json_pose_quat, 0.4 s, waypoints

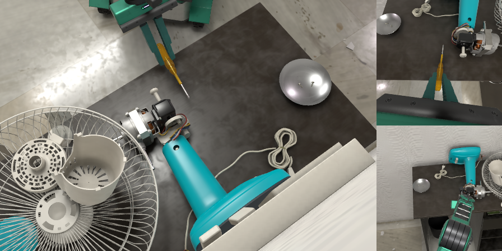R 929 229 35, 28 32 -91, 61 -78 -9, 17. Camera 1404 372 901, -34 -6 -94, -17 98 0
{"arm": {"position": [0.929, 0.229, 0.035], "rotation": [0.111, -0.926, -0.308, -0.186], "gripper": 0.017}}

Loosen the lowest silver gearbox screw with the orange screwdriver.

{"arm": {"position": [0.936, 0.180, 0.033], "rotation": [0.349, -0.901, -0.241, -0.092], "gripper": 0.008}}
